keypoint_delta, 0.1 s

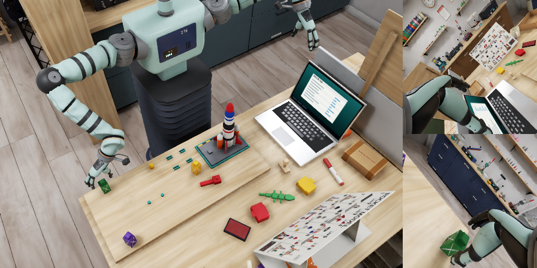R -413 1157 646, -3 100 -2, -79 -4 -61, 65, tips 13 1 105, 18 79 106, 3 78 106. L 365 814 1045, 0 100 0, -56 0 83, 81, tips 13 10 103, 18 -89 104, 3 -90 105. Base. Camera 1254, -2 80 60, 100 2 0

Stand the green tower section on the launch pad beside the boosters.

R500517500485499488515500511t500511500i500491500m500488500 L500500500 B500500500
